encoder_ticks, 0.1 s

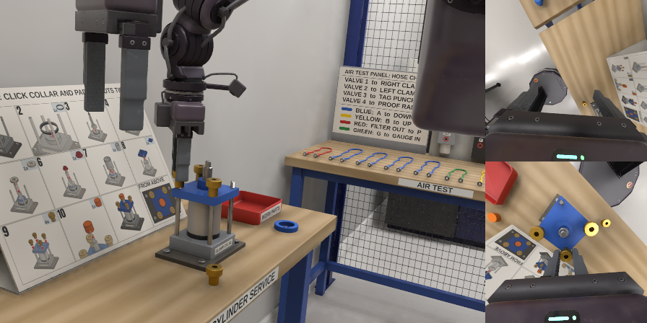R joints 111 6 -129 86 -55 24 -57, 513 -31 145, 0 0 -100, -72 69 0, 23. L joints 141 60 -128 124 -84 23 27, 392 273 286, 0 0 -100, 86 -50 0, 110. Torso joints 787. Base. Camera 26 678 358, 45 -87 -21, -88 -48 8
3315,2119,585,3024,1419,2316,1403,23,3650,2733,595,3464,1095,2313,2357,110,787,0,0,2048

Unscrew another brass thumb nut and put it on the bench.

3317,2119,584,3025,1420,2316,1104,0,3651,2734,595,3464,1094,2313,2357,110,787,0,0,2048
